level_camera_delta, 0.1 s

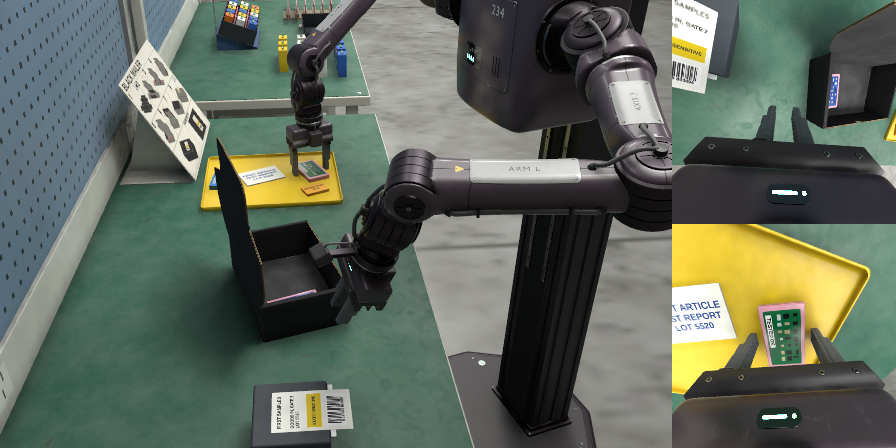R -75 788 1587, 0 100 0, 89 0 45, 76. L 1 665 843, -33 91 24, -25 -33 91, 22. Base. Camera 806, -1 52 86, 100 1 0

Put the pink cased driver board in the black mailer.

R500500500500500500471 L500500500 B500500500
